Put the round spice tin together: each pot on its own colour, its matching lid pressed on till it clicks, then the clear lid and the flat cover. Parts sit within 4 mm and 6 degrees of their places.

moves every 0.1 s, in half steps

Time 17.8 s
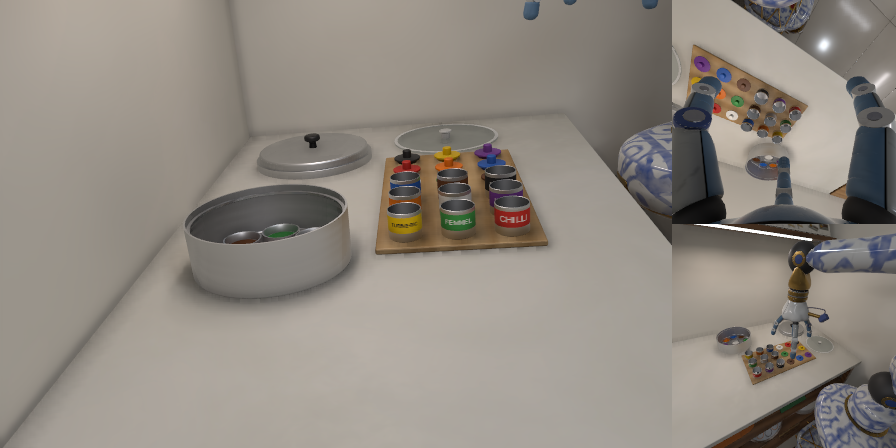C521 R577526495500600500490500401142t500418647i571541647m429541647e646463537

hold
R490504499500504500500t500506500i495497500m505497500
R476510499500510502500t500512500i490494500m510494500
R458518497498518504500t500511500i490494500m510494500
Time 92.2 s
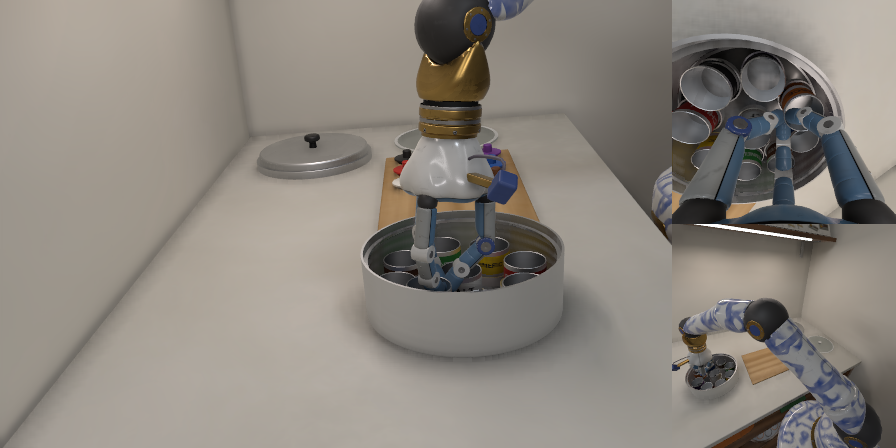C521 R518583417488599489401490510000t500493646i508506647m494503645e592493461

R502522500t500510494i486490490m513494492
hold
hold
Rt500512493i484489489m514493490
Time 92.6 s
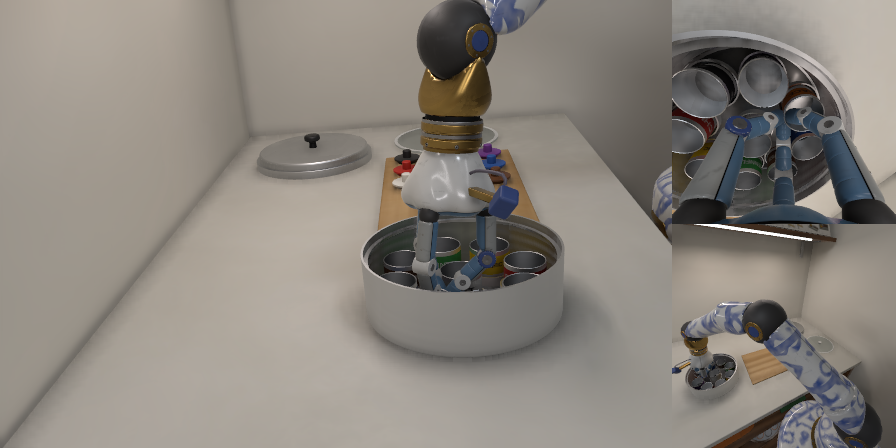C521 R518587417488599489401489510000t500493646i508506646m494503645e591493460

Rt500510495i486490491m513494492
Rt500508496i488492493m510495494
Rt500503499i496497498m504498498
Rt500499500i501500500m499500500
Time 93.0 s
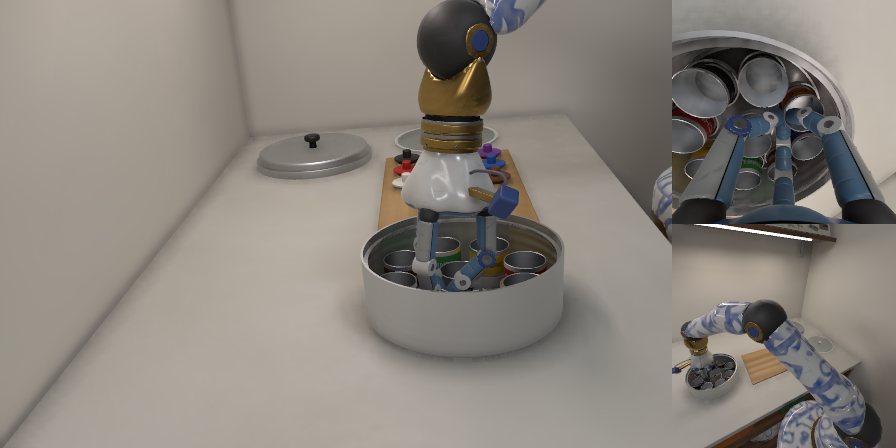C521 R518587417488599489401489510001t500493646i508506647m493503646e591493460

R500500500i501501500m499501500
Rt500498499i501501499m499501499
Rt500498499i502501499m498501499
R500496500t500494500i505502499m495503500
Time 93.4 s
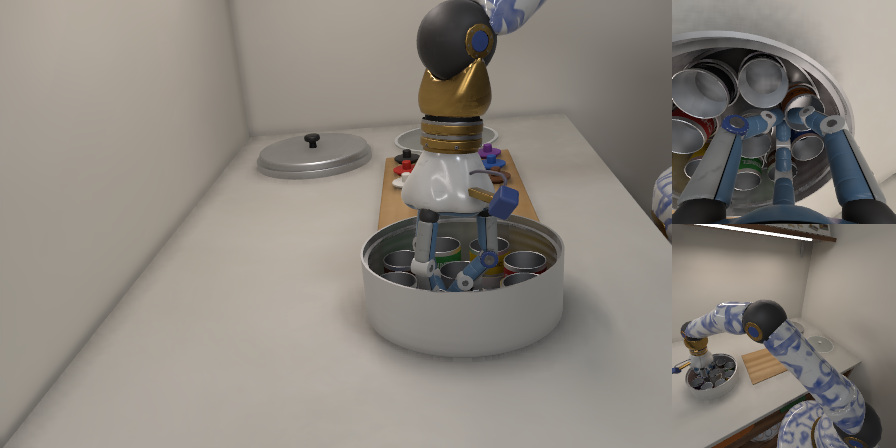C521 R518587417488599489401489510005t500491646i510508647m492504645e591493460

R500492500t500488501i510504500m490506501
R500484500t500488501m490506501
R500464500m493505501
R500446506i502501500
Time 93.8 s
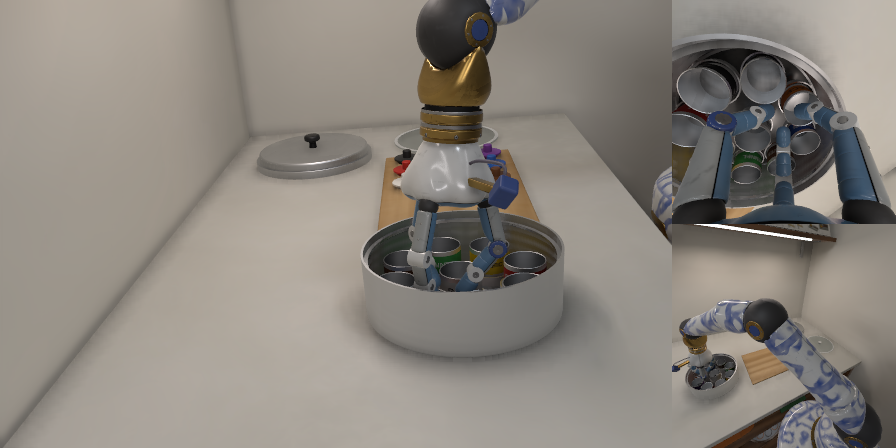C521 R518583417488599489401489510028t500478646i519511646m482510646e592492461

R504440534500498498500
R508446567
R513464591502498498500
R516484603
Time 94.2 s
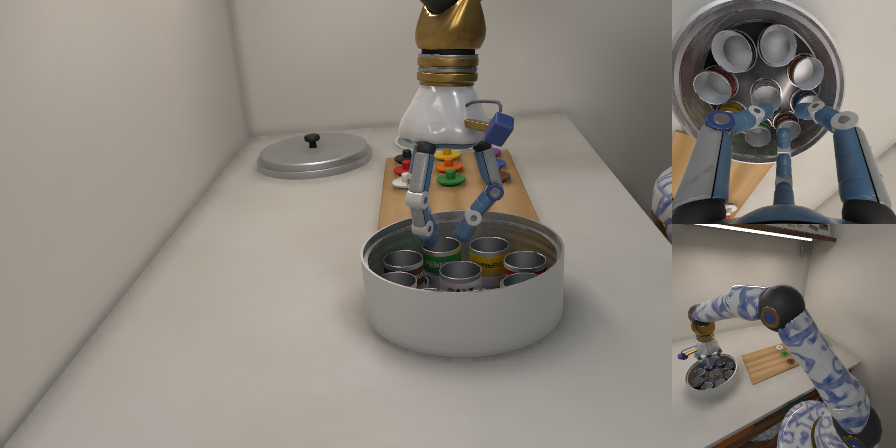C521 R520572429489599489401490509029t500477647i520511646m481511646e597484468

R516496607504498496500
R515498609
R513500609504498496500
R513500609
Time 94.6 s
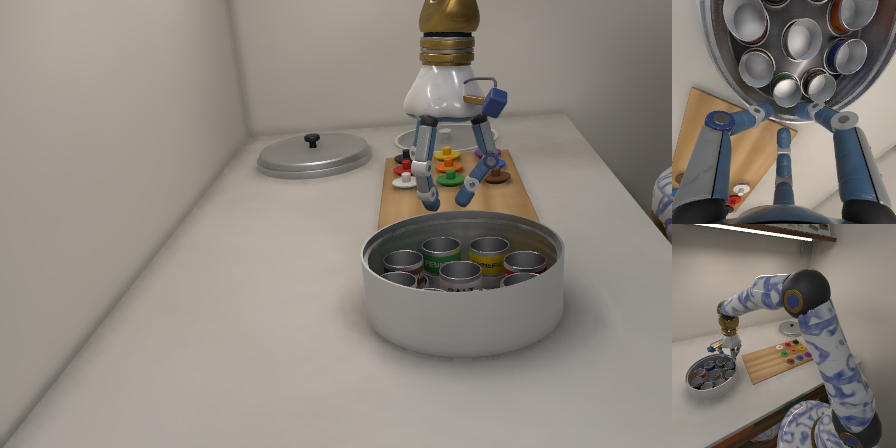C521 R523572452490599491401491507029t500477647i520511646m481511646e601478479

R515502609504498496500
R515504609504498496500
R513508609504498496500
R513510609504498496500
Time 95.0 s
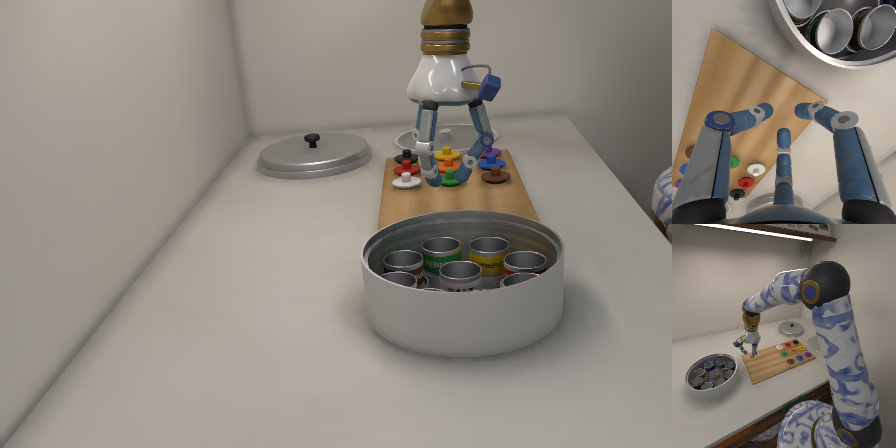C521 R527573475492599493400493506029t500477647i520511646m481511646e604474487

R516510607504498496500
R516510607504498496500
R513510609504500496500
R513512609504500496500
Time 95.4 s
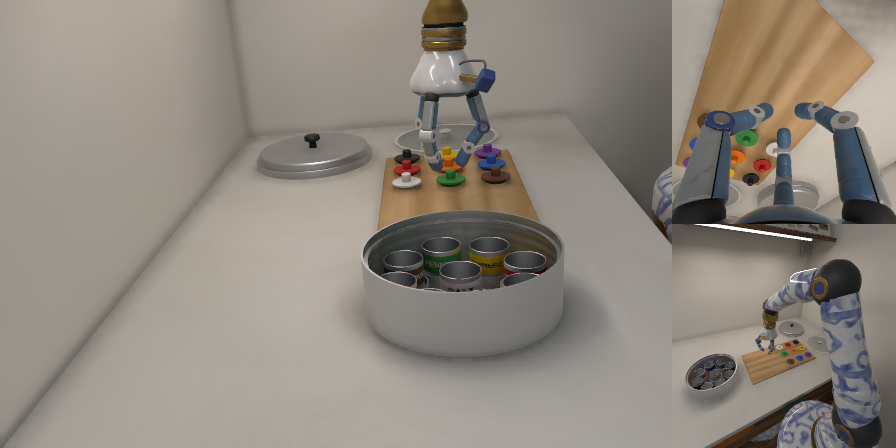C521 R530575498495600495400495505029t500477647i520511646m481511646e605474494

R514512607504498498500
R516510607504498498500
R515510609504498496500
R514512607504498496500
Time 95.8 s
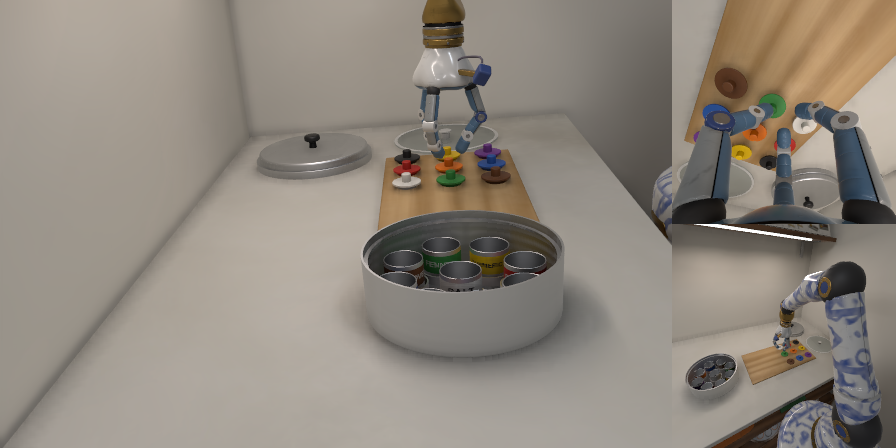C521 R534577521497600497400497503029t500477647i520511646m481511646e604475502

R513512609504498498500
R514510607504498498500
R514510603
R512510593502500498500
